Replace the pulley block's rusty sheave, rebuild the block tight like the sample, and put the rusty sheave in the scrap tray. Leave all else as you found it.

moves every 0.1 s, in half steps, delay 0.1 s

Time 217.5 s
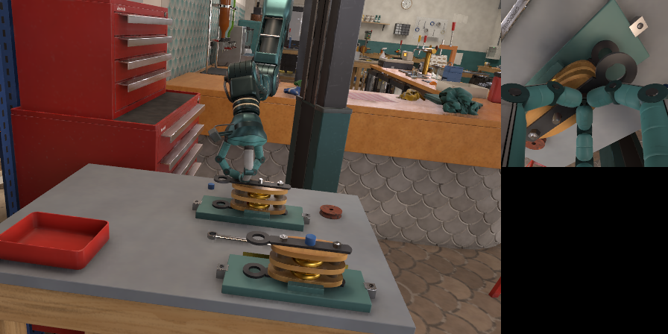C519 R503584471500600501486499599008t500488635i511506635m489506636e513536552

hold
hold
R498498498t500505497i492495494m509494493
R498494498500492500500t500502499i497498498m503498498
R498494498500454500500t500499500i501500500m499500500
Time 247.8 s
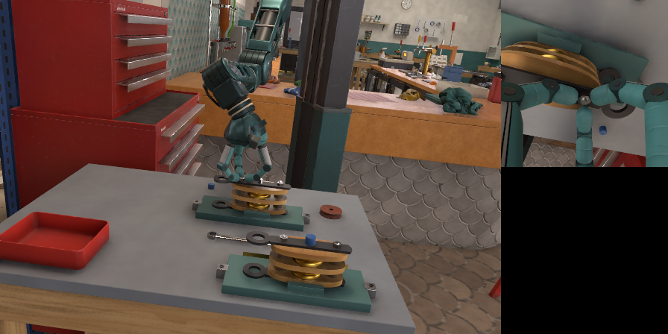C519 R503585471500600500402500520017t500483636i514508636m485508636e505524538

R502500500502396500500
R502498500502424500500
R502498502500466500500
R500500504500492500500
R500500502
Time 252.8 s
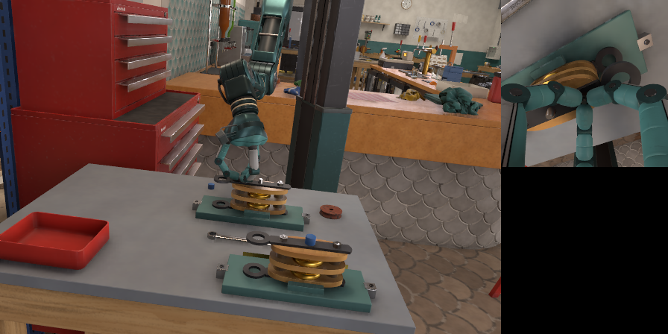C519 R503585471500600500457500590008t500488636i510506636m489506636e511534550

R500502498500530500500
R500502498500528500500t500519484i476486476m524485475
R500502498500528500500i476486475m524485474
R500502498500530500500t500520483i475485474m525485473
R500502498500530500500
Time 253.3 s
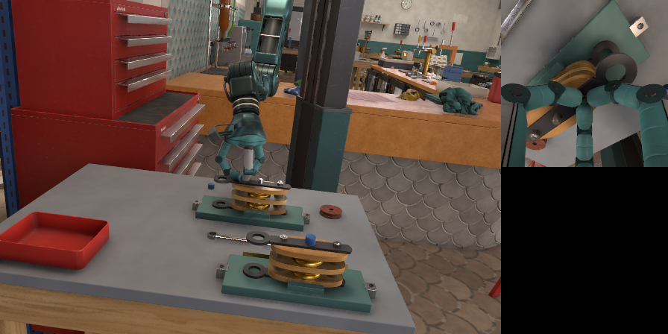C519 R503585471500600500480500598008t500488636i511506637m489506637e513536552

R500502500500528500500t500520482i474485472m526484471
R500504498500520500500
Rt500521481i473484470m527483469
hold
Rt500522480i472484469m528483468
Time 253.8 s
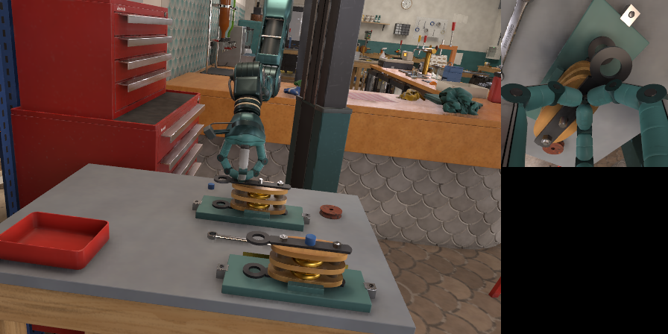C519 R503584471500600499497501600009t500488637i511506637m489507637e514536553

Rt500518485i477486477m523486477
R500502500t500506496i491495494m509494494
Rt500499500i500500501m500500501
R500500500t500498500i501501500m499501500
Rt500497500i502501500m498501500
Rt500497500i503502500m497502500
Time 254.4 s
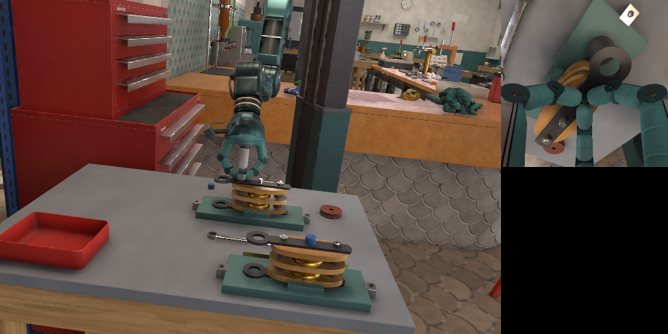C519 R503584471501600500498500600011t500486637i512507637m488507637e514536553

Rt500495500i505503500m495503500
Rt500495499i505503499
Rm497502499
hold
R498498500t500498500m498501499
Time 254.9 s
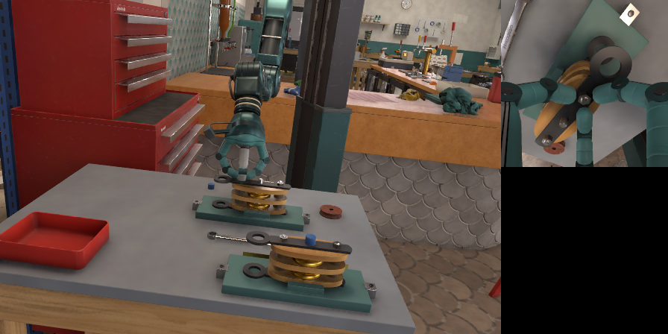C519 R503584471500600500498500600022t500480636i517510637m483510637e514536553

R498488502t500496501i503502500m497502500
R497480506500498500500
R488480521500492500500t500498500
R481486541500486500500
R469492562500480500500
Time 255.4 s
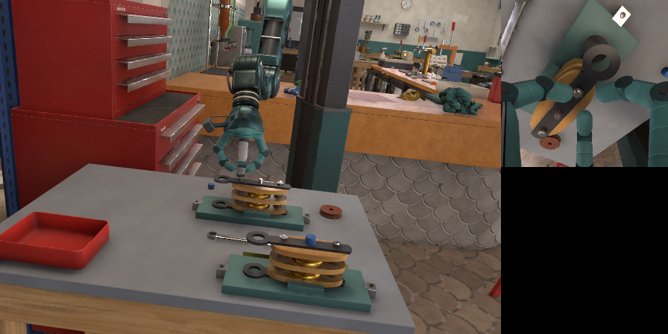C519 R501581474500600500494500600029t500477637i520511637m480511637e514537554

R459496577502474500500
R454502586502472500500
R456508588500470500500
R461526581500472500500
R466544570502472500500
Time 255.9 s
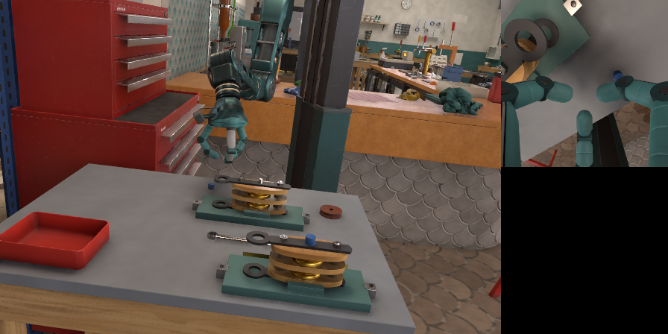C519 R490581495500600499470501596029t500477636i520512637m480511637e511542568

R470560556502472500500
R477568543502474500500
R485558528500480502500
R492542517500488502500
R495522509500494500500
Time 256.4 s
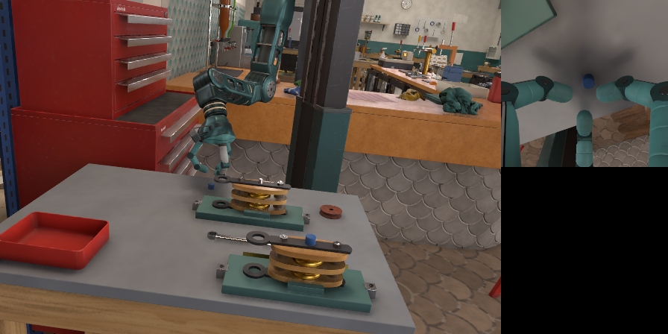C519 R484596507500600500450500587029t500477636i520512637m480511637e512544577

hold
hold
hold
R498512498
R498526498
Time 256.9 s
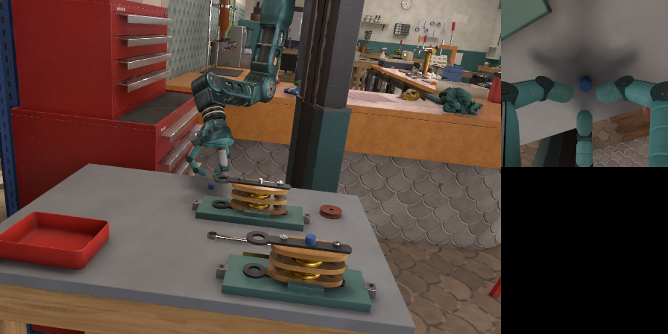C519 R484598508500600500449500586029t500477636i520512637m480511637e512544577

R498530500
R498526500
R500524500
R500520500
R500512502
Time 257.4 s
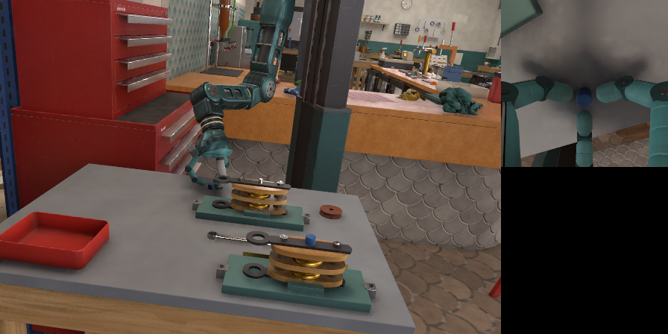C519 R483605507501600500449500586029t500477636i520512637m480511637e511544577

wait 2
R500500500
Rt500503500i497499500m503499500
Rt500506500i496497500m504497500
hold
Rt500504500i496497500m505497500
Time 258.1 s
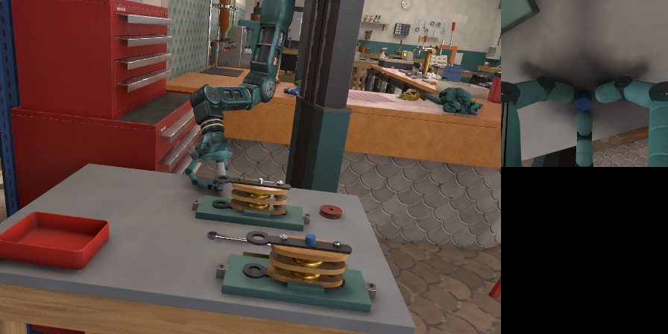C519 R483606508500600500449500586025t500479636i518511637m482510637e511544577

Rt500503500i496497500m505497500
Rt500503500i496497500
Rt500504500i495497500m505497500
Rt500502498i495497497m505497497
Rt500508493i488493489m513493489
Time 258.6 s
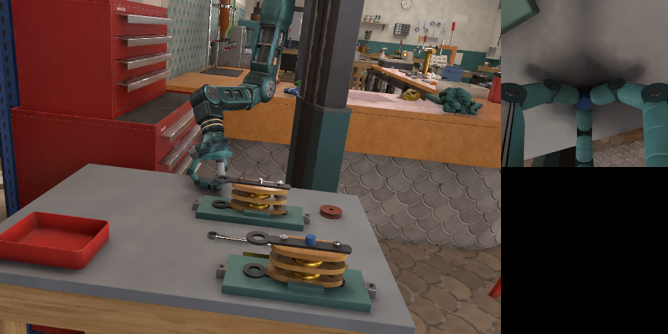C519 R483606508500600500449500586014t500484637i514508637m487508638e511544577

Rt500513488i481489481m519489481
Rt500514489i480489482m520488481
hold
Ri481489483
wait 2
R502484498
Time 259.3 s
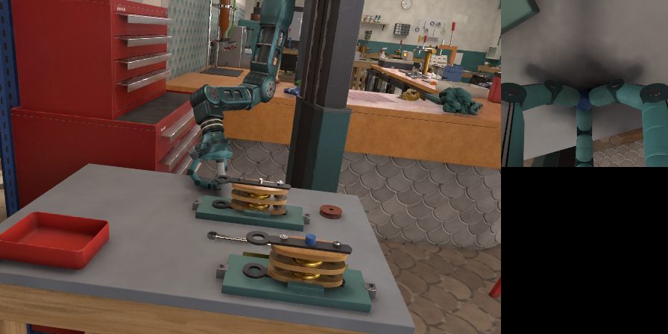C519 R483606508500600500449500586012t500485635i513507636m488507636e511544577

R504464496500496500500
R509442489500490500500
R512424484500486500500
R518418478500484500500
R523420471502484500500
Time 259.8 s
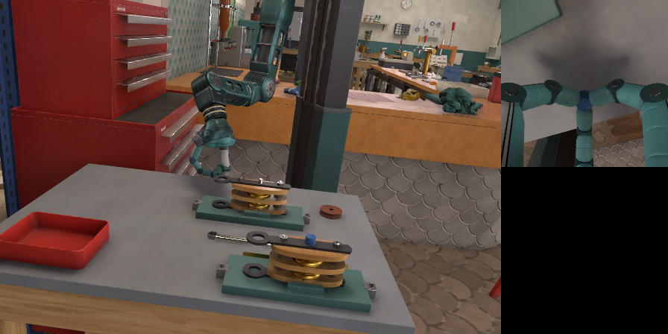C519 R485595506500600500444500583012t500485635i513507636m488507636e511544575

R532432460502482500500
R542448449500482500500
R553466435500482500500
R560480427500482500500
R565492422500480498500
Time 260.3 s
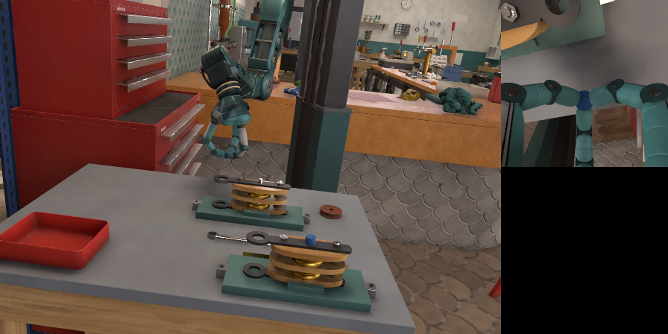C519 R495579494499600500431500573012t500485635i513507636m488507636e509540564

R565498422500480498500
R560506429500482498500
R553512437498484500500
R539514453498488500500
R525512469498492500500
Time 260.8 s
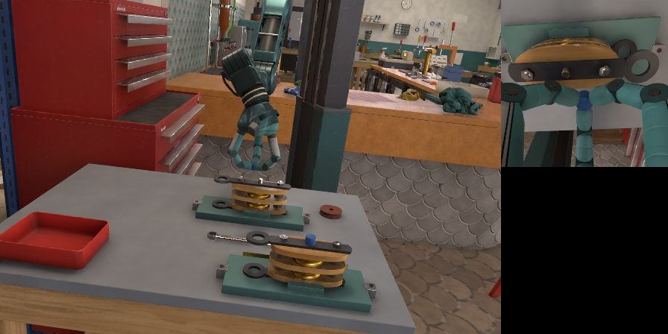C519 R511579475500600501420499560012t500485635i513507636m488507636e512533548

R512508484
R504502496
hold
hold
hold
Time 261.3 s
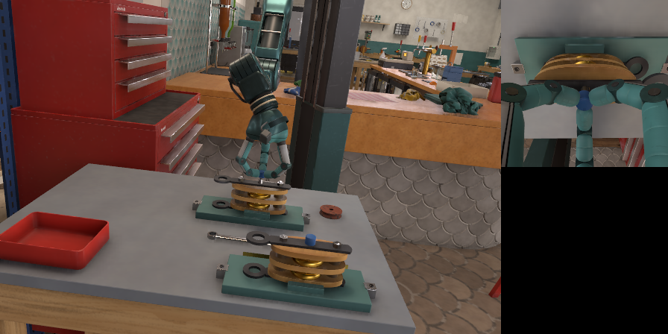C519 R514581470500600500418500557012t500485635i513507636m488507636e513531545

R500504500
R500508500t500513491
R500510502
R500508502
R500508502
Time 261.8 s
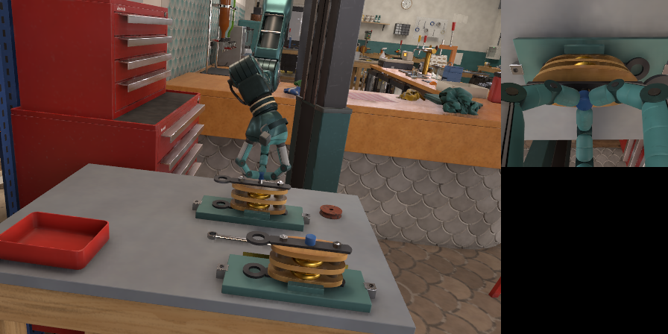C519 R514582470500600500418500557012t500485635i513507636m488507636e513531545

R500510500
R500512500
R500508500
R500500500
hold
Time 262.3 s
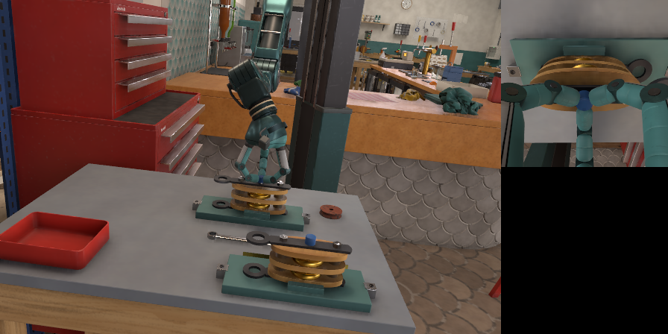C519 R514584470500600500418500557012t500485635i513507636m488507636e513531545

R500500500
hold
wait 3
R500504500
R500508500
R500510502
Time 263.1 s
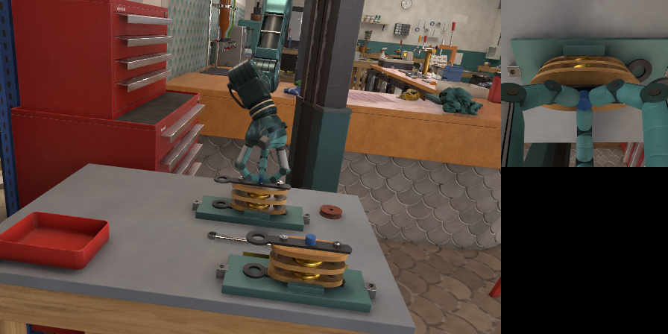C519 R514584470500600500418500557012t500485635i513507636m488507636e513531545

R500514502
R500518502
R500522502
R500526502
R500528502
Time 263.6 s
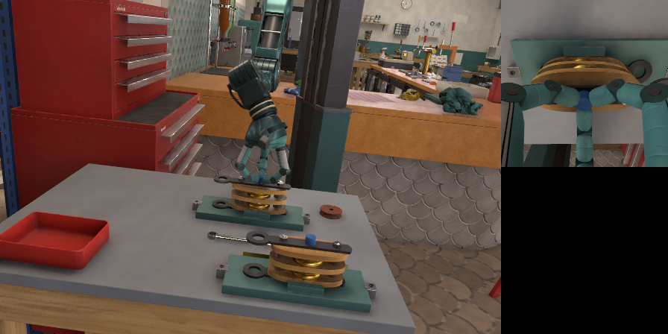C519 R514585470500600499418500557012t500485635i513507635m488507635e513531545

R500532502
R500534502
R499502494500500500500
Rm520489485
hold
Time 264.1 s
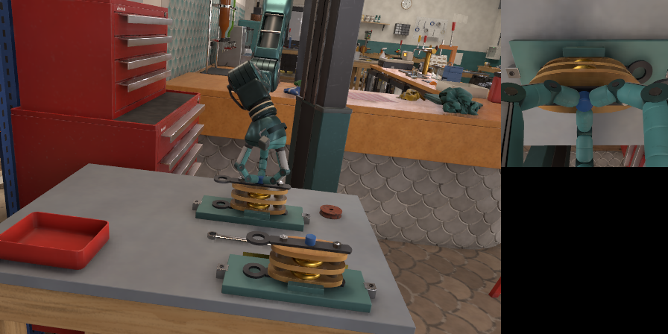C519 R514585470500600498418500557012t500485635i513507635m488507635e513532546

hold
R499504494500500500500t500514491m520489483
hold
R499502494
R499498494
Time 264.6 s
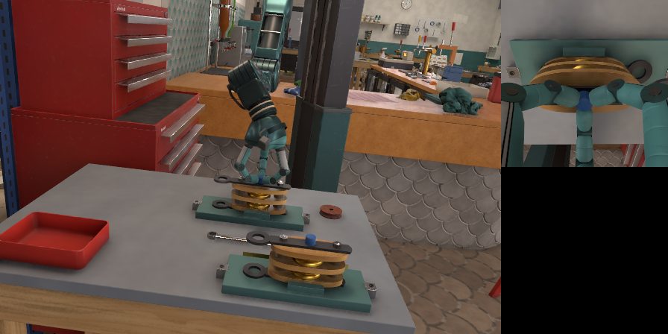C519 R514585470500600499418500557012t500485635i513507635m488507635e512531545

R499494494
hold
R499492494
hold
hold
R499492494500500500500t500507495i489494492m511494492
